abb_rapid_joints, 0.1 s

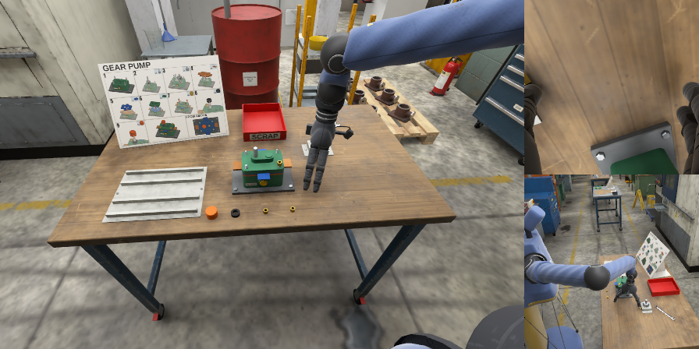R joints 118 49 -128 114 -68 17 0, 671 -318 33, -10 6 -99, -87 48 12, 152, tips 0 -91 177, 15 90 178, -15 90 178. Torso joints 649. Base. Head -12 45. Camera 136 -24 588, 69 -15 -71, -21 -98 0
MoveAbsJ [118.0,48.5,-127.7,113.5,-68.0,16.8,-0.1], vmax, fine, tool0;
g_MoveTo 152.3;
Set_thumb [0.0,-91.4,176.7];
Set_index [15.2,90.4,178.1];
Set_middle [-15.2,90.5,177.9];
Set_torso [649.3];
Set_base [0.0,0.0,0.0];
Set_head [-12.2,44.6];

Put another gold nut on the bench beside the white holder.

MoveAbsJ [118.3,49.5,-128.0,113.4,-68.5,16.7,-1.2], vmax, fine, tool0;
Set_thumb [0.0,-93.1,175.9];
Set_index [15.2,90.8,177.9];
Set_middle [-15.2,90.5,178.5];
